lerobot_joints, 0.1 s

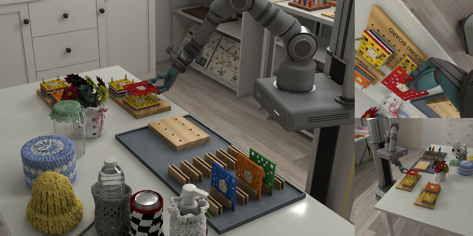R joints 17 46 -25 106 103 51 48, 542 -206 78, 96 27 -7, -8 0 -100, 2, tips 12 30 104, 18 44 106, 3 45 105. Torso joints 485. Base. Camera 910 1499 828, -24 -86 -45, -97 26 1
{"j1.pos": 16.8, "j2.pos": 45.9, "j3.pos": -25.2, "j4.pos": 106.1, "j5.pos": 102.8, "j6.pos": 51.3, "j7.pos": 48.0, "grip.pos": 3, "thumb_x.pos": 12.3, "thumb_y.pos": 29.9, "thumb_z.pos": 104.5, "index_x.pos": 17.7, "index_y.pos": 44.3, "index_z.pos": 105.7, "middle_x.pos": 3.1, "middle_y.pos": 45.2, "middle_z.pos": 105.3, "t1.pos": 484.8, "forward.pos": 0.0, "left.pos": 0.0, "turn_left.pos": 0.0}

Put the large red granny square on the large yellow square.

{"j1.pos": 13.6, "j2.pos": 46.1, "j3.pos": -27.2, "j4.pos": 104.0, "j5.pos": 95.1, "j6.pos": 46.7, "j7.pos": 56.6, "grip.pos": 1, "thumb_x.pos": 13.0, "thumb_y.pos": 37.1, "thumb_z.pos": 102.3, "index_x.pos": 17.6, "index_y.pos": 38.8, "index_z.pos": 103.2, "middle_x.pos": 3.4, "middle_y.pos": 43.3, "middle_z.pos": 104.2, "t1.pos": 484.8, "forward.pos": 0.1, "left.pos": -0.2, "turn_left.pos": 0.0}
